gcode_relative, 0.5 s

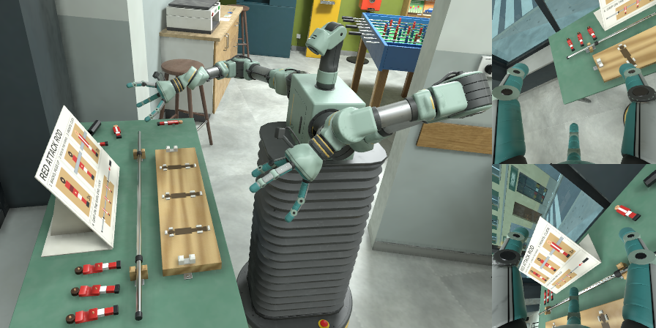R 664 -294 1060, 90 28 -34, -33 -10 -94, 142, tips 0 -82 147, 71 41 147, -71 41 147. L 296 449 1152, 73 9 -68, 16 -99 3, 142, tips 0 82 147, 71 -41 147, -71 -41 147. Base. Camera 485 1179 1695, -15 -84 -53, -99 14 6

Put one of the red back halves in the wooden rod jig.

T1 G91 G1 X-30.0 Y-56.3 Z-64.5 A-3.8 B14.5 C-8.3 S142.1
T2 G91 G1 X0.0 Y-0.3 Z0.1
